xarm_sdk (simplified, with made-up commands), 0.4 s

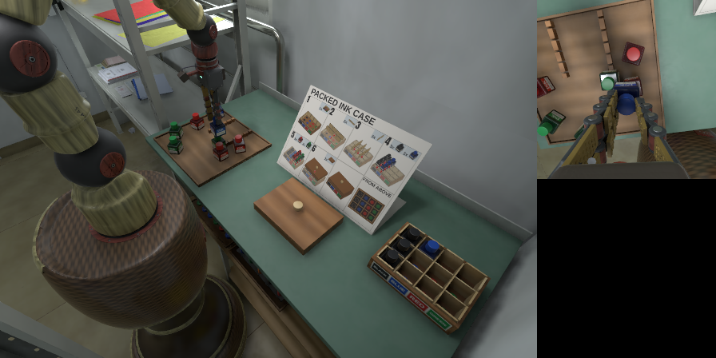R 343 295 179, -1 1 -100, 23 -97 -2, 25. Base. Camera 231 -543 715, 23 66 -72, 94 -35 -2
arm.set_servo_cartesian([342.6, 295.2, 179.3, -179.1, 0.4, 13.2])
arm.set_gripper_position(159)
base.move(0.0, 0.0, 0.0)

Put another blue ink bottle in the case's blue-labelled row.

arm.set_servo_cartesian([393.8, 203.4, 175.6, -179.9, 0.2, 13.9])
arm.set_gripper_position(96)
